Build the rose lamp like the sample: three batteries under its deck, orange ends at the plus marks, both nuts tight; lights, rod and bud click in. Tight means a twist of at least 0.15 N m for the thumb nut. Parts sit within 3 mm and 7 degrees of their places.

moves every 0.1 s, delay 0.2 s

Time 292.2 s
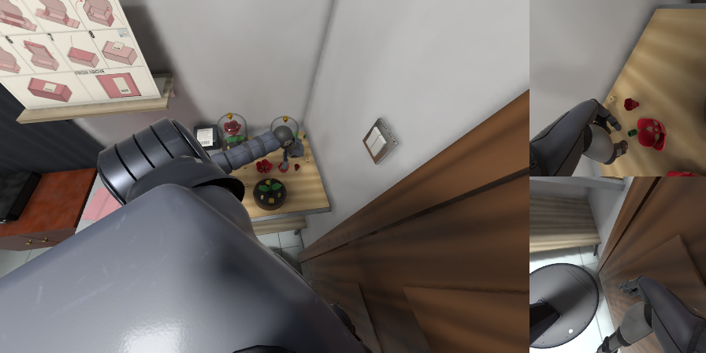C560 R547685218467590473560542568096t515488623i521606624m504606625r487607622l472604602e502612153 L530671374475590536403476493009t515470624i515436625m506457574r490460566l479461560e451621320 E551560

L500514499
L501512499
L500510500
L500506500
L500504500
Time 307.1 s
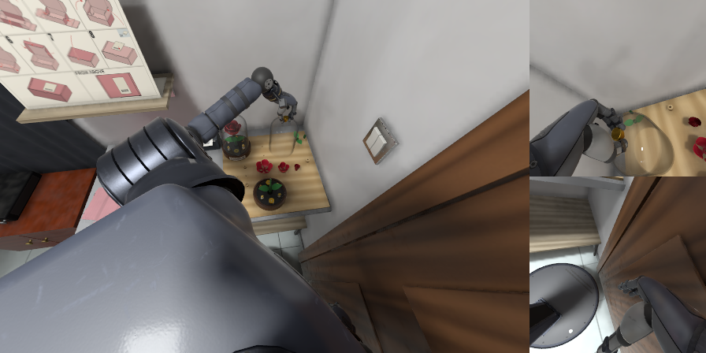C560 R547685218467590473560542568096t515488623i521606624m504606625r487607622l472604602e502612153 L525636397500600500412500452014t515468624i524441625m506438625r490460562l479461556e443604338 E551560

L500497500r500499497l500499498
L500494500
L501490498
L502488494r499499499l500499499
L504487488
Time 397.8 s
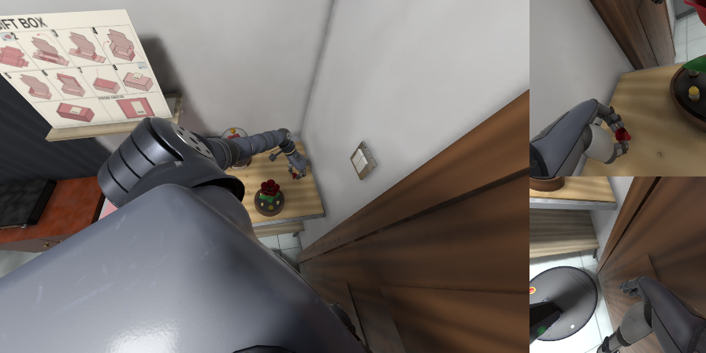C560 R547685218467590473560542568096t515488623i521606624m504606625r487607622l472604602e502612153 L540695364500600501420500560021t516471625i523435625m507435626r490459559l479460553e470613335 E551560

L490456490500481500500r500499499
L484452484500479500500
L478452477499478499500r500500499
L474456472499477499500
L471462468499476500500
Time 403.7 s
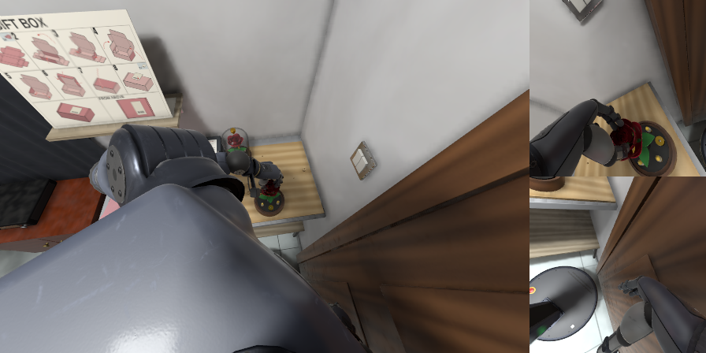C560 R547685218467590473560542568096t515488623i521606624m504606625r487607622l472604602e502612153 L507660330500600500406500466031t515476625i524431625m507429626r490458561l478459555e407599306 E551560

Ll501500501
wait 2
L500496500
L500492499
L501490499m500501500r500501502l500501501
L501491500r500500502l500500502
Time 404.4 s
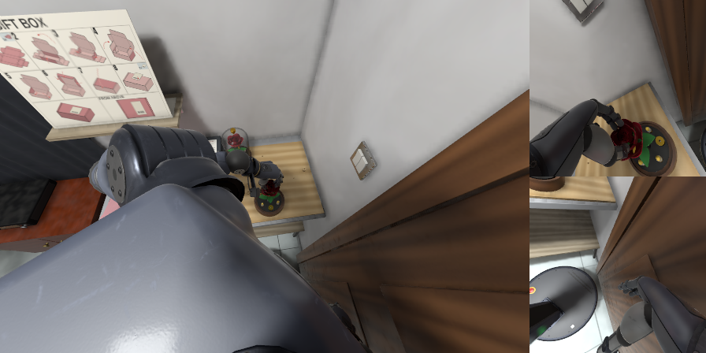C560 R547685218467590473560542568096t515488623i521606624m504606625r487607622l472604602e502612153 L507659330500600500406500466031t515476625i524431625m507429626r490459562l479460556e407599306 E551560

L501494500r500500502l500500502
L500498500r500500502l500500502
hold
Lt500495499i500504500m500505499r500501502
Lt500487499i500511500m500513499
Lt500488500i500512500
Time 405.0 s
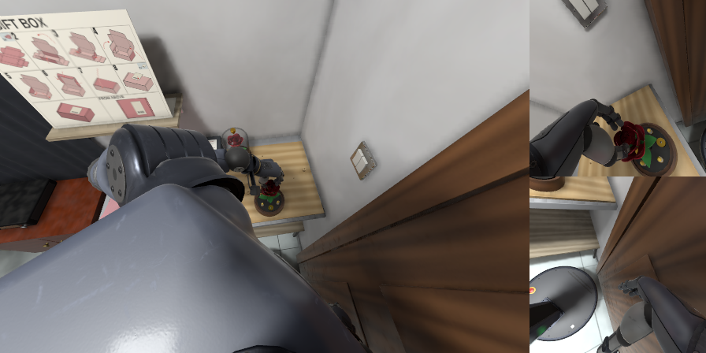C560 R547685218467590473560542568096t515488623i521606624m504606625r487607622l472604602e502612153 L508656330500600500406500466031t515476625i524431625m507430626r490459565l478460559e407598307 E551560

Lt500494499i500502499m499503499r500500499
Lt499500500i500503500m500502500r500499500
Lt500497499i500503500m500502500
Lt501486496i499509498m500508498r500499498l501500498
Lt500499500i500501500m500501500r499500500l501500500
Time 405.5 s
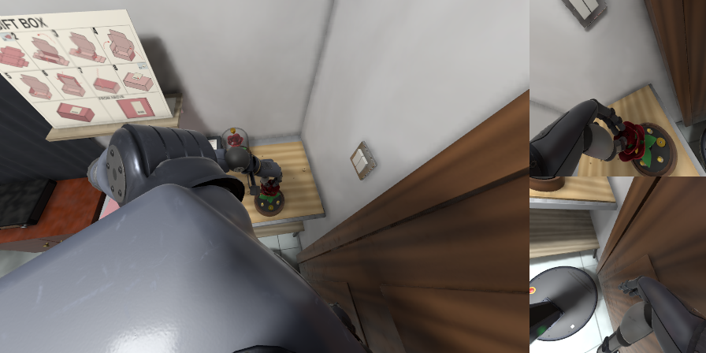C560 R547685218467590473560542568096t515488623i521606624m504606625r487607622l472604602e502612153 L508656330500600500406500466010t515465624i524440625m506440625r490460566l478460559e407598307 E551560

Lt501492497i499505498m499504498r500500499l501500499
Lt499506502i501497501m500497501r500501501l500501501
Lt500497499i500502499m500502499r500500499
L500503500t501490496i499505498m500505498r500500497l500500498
L500506500t502483493i498509497m499509496
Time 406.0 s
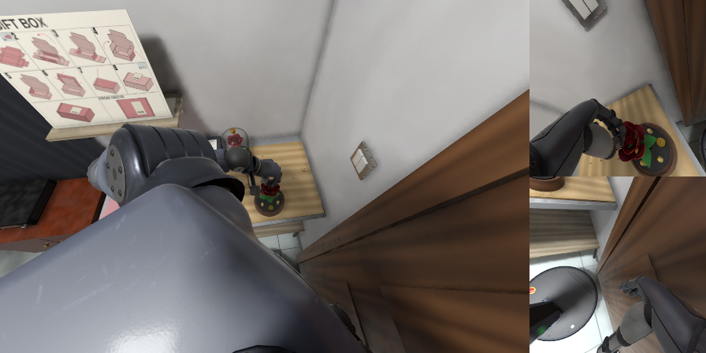C560 R547685218467590473560542568096t515488623i521606624m504606625r487607622l472604602e502612153 L508656330500600500406500466000t515459623i523445624m506445624r490460565l479461559e407598307 E551560

L500507500t502488495i498506498m499506498r500500497l501499497
L500507500t500508503i501496501m500495502r500500502l500500502
L500509500m501494503r500500502l500500502
L499513500t499510504i501497501
L498517501t498510504r500500502l500500502
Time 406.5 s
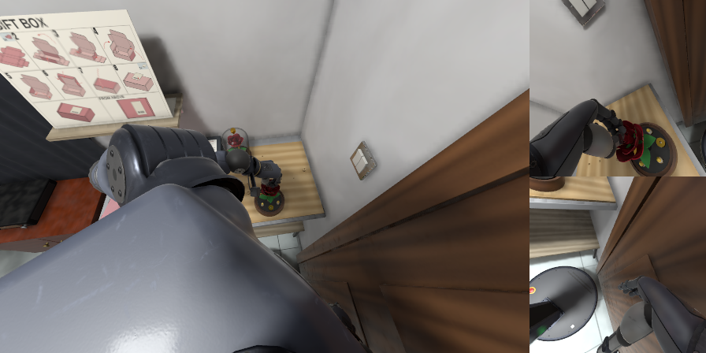C560 R547685218467590473560542568096t515488623i521606624m504606625r487607622l472604602e502612153 L508658330501600500406501466000t516456621i523445624m506447623r490460563l479461557e408599307 E551560

L498521501t498512504
Lt498514505
Lt498516505
Lt498517505
Lt498519505
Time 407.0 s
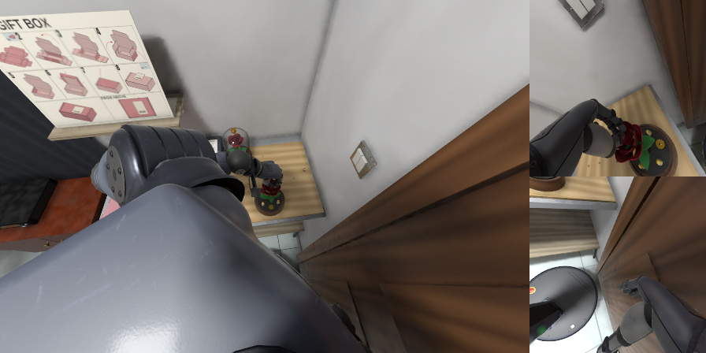C560 R548685219467591474560542568096t515488623i521606624m504606625r487607622l472604602e503612155 L509659331502600501406502466000t516455622i524443625m506443626r490460566l478461560e409599308 E551560

Lt498520505
Lt498521505
L495523503t499522505
L495525503t499522505
L495528502t499523505
Lt498524505
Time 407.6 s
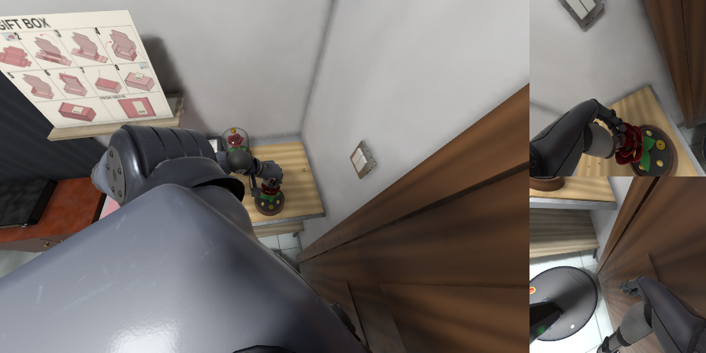C560 R547685219467591474560542568096t515488623i521606624m504606625r487607622l472604602e503612154 L509658331502600501406502466000t515458623i524443625m507443626r490460566l478461560e408599308 E551560

R501500504 L501502505499500500500t499525505i500499500
hold
L503504505t501506501
Lt501487498
Lt501482497
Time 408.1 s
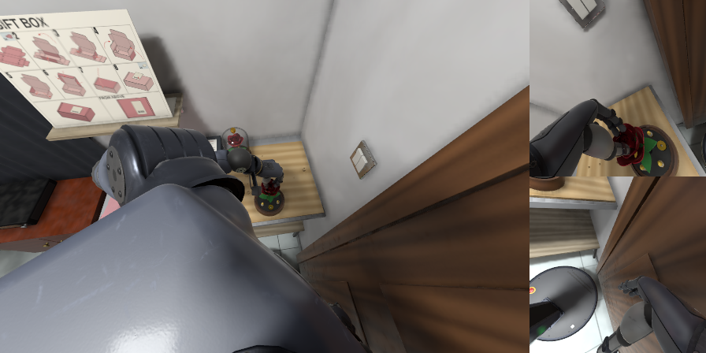C560 R547685218467590473560542568096t515488623i521606624m504606625r487607622l472604602e502612153 L509658331501600500406501466023t514480628i524443625m507443626r490460566l478461560e408599307 E551560

Lt501480496i500501500m500501500
L501500500501500500500t501493496i500493500m500493500
L501500501501500501500t501500496i500491500m500491499
L500500501500500502500t501502497m500492500
L499499499t500503498
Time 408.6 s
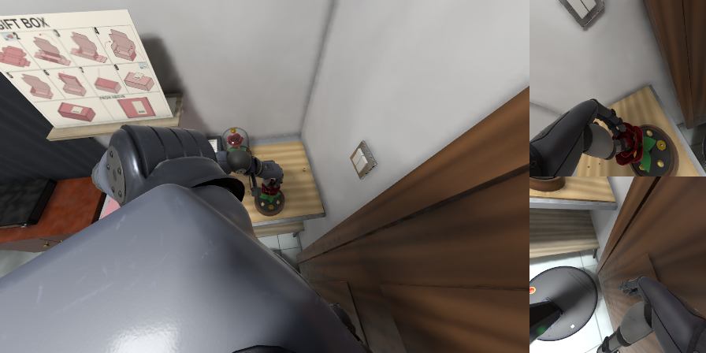C560 R547685218467590473560542568096t515488623i521606624m504606625r487607622l472604602e502612153 L510659331502600501406502466011t515467625i524442625m507442626r490460566l478461560e408599307 E551560

L497499497t500504501
L496499497t500504502
L497500498
L497500499t500501501
hold
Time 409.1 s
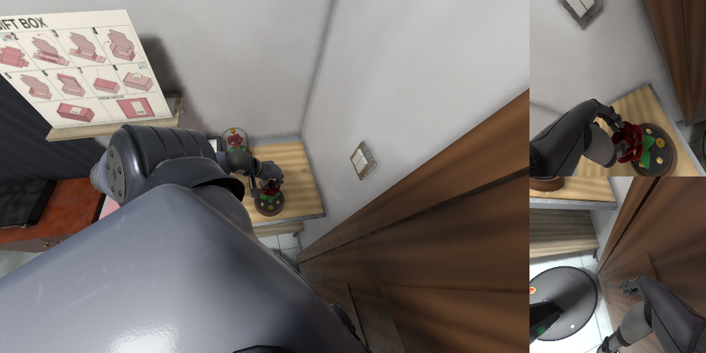C560 R547685218467590473560542568096t515488623i521606624m504606625r487607622l472604602e502612153 L508658330500600501406500466023t515472623i524434625m507434626r490460566l478461560e408599306 E551560

hold
hold
hold
hold
hold
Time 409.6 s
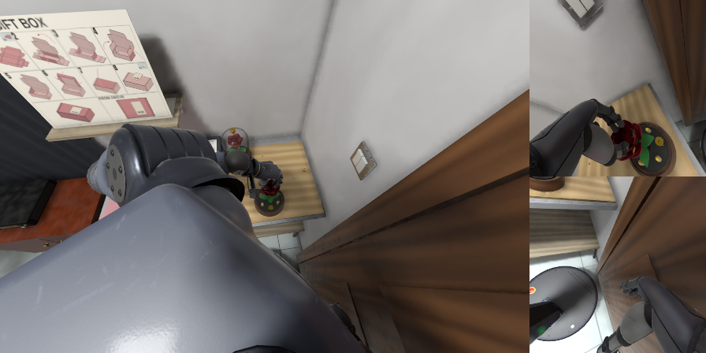C560 R547685218467590473560542568096t515488623i521606624m504606625r487607622l472604602e502612153 L507658329500600501406500466024t515473624i524434625m507434626r490460566l478461560e407598306 E551560

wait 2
L500502501m500501500
L500503503500501500500t500496499i499502499m500503499r500500499l501500499
L500504502t500498500i500501500m500501500r499500500l501500500
L500505501t500497500i500501500m500502499r500500499l500500499
L500505500t500498500i500501500r500500498l500500498
L500504499t500501500m500499500r500500501l500501500
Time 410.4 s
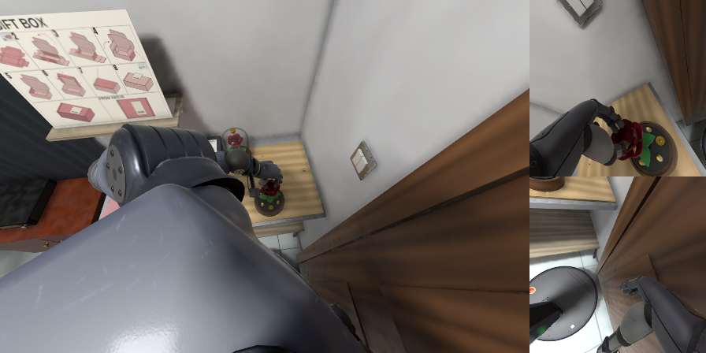C560 R547685218467590473560542568096t515488623i521606624m504606625r487607622l472604602e502612153 L507659330500600501406500467021t515471624i523435625m507436625r490460566l479461559e407598306 E551560

L500503499r500500501l500500501
L500503500t500502501i500500501
hold
Lt500498500m500501500
Lt500495499i500501499r500500498l501500498
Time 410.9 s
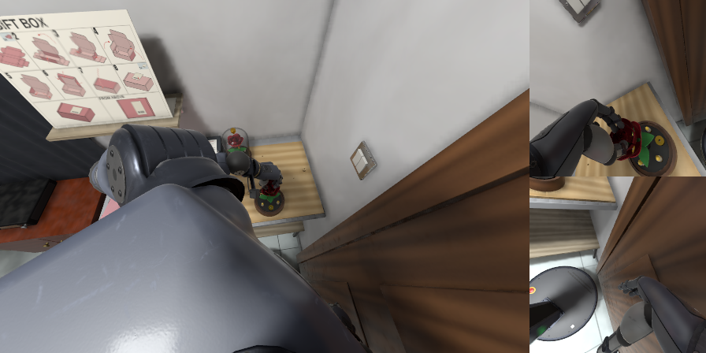C560 R547685218467590473560542568096t515488623i521606624m504606625r487607622l472604602e502612153 L508661330500600501406500467021t515471624i524435625m506435625r490460566l478461560e408599306 E551560

Lt500493499i500502499m500503500r500500497
Ll501500497
Lt500495499r500500497
hold
Lr500499498l500499498
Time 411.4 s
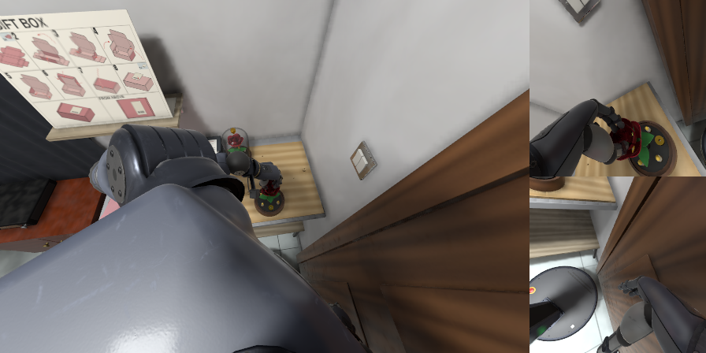C560 R547685218467590473560542568096t515488623i521606624m504606625r487607622l472604602e502612153 L508661330500600501406500467021t515471625i524435625m507435625r490460563l479461558e408599306 E551560

hold
hold
hold
hold
L500499500
L499498500
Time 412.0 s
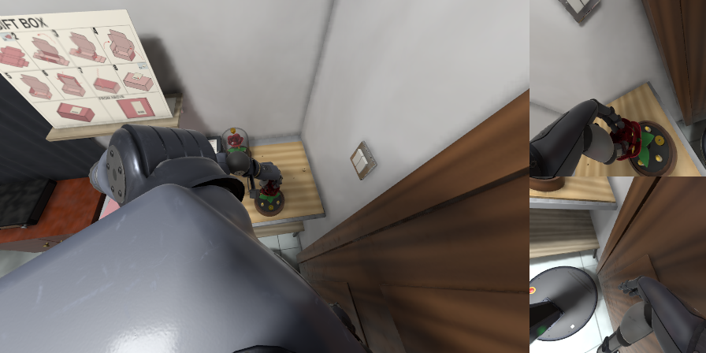C560 R547685218467590473560542568096t515488623i521606624m504606625r487607622l472604602e502612153 L508661330500600501406500467021t515472625i524436625m507436625r490459561l479460555e408599306 E551560

L500498500
hold
Lt501495499m500503499
Li500502500
Lm500503499
